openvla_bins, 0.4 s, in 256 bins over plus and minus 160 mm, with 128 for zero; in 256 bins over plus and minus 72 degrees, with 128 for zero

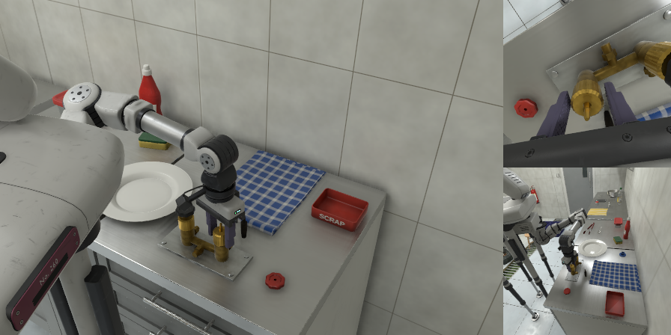R -70 156 1105, -1 82 57, -70 -41 58, 47. Base. Camera 841, 1 -82 -57

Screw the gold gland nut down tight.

128 128 128 129 62 81 17 128 128 128
